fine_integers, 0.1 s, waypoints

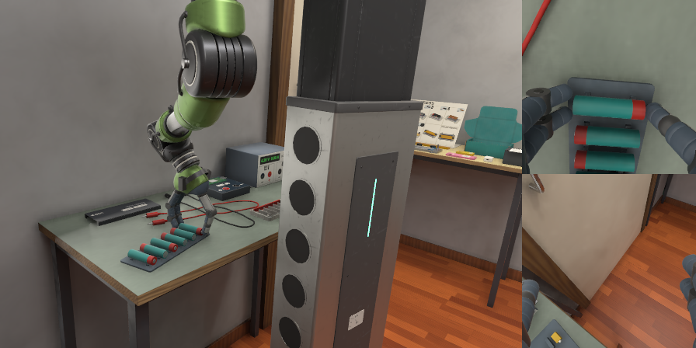R 339 -533 218, 58 -49 -65, -65 -76 0, 126, tips 0 -75 146, 12 74 147, -12 74 147. L 219 157 24, 0 -1 -100, -90 -43 0, 66, tips 0 42 146, 12 -41 147, -12 -41 147. Base. Camera -559 571 404, 75 -60 -27, -61 -79 5
33900,-53261,21752,24531,-8965,11367,12610,0,-7488,14558,1152,7367,14672,-1151,7366,14673,21905,15681,2370,26526,-16788,97,6630,0,4204,14574,1152,-4135,14701,-1152,-4135,14701,0,0,0

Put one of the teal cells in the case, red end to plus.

33929,-53327,21737,24532,-8966,11368,12610,0,-7483,14560,1151,7360,14675,-1151,7360,14675,21926,15732,2447,26441,-16909,70,5961,0,3814,14574,1151,-3717,14701,-1151,-3717,14701,72,49,-8
